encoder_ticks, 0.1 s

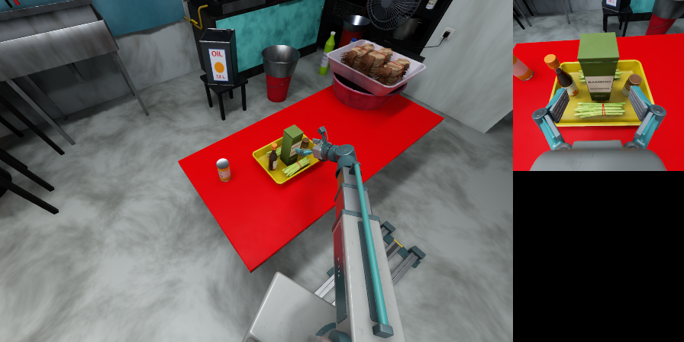R joints -17 79 90 71 60 -49 -78, 715 355 200, 36 79 -50, 91 -41 0, 96. Torso joints 395. Base. Camera 18 207 926, 51 30 -81, 51 -86 0
1858,2943,90,71,2732,1491,1156,96,395,0,0,2048

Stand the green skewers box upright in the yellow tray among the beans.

1886,2959,78,60,2726,1463,1158,96,395,0,0,2048
